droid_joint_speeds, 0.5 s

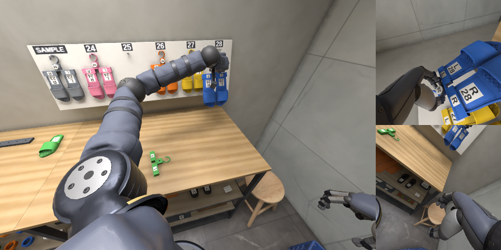R joints 101 59 -101 120 94 -49 1, 462 -138 133, 0 0 -100, 50 87 0, 62, tips 15 8 124, 23 85 125, 6 85 125, -10 40 66, -21 39 60. L joints 98 62 -80 87 40 -59 -17, 688 493 333, 43 78 -46, -88 47 -3, 22, tips 14 -28 124, 24 -64 125, 5 -65 124, -10 -43 56, -22 -42 51. Torso joints 666. Base. Head 48 40. Camera 107 64 537, 51 57 -64, 74 -67 0

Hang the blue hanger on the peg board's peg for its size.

[0.00, 0.00, 0.00, 0.00, 0.00, 0.00, 0.01, 0.36, 0.000, 0.000, 0.000, 0.000, 0.000, 0.000, 0.000, 0.000, 0.000, 0.000, 0.000, 0.000, 0.000, 0.000, 0.000, 0.10, -0.47, -0.10, -0.86, -0.17, 0.44, -0.34, 0.92, 0.000, 0.000, 0.000, 0.000, 0.000, 0.000, 0.000, 0.000, 0.000, 0.000, 0.000, 0.000, 0.000, 0.000, 0.000, 0.000, 0.000, 0.000, 0.000, 0.00, 0.00]
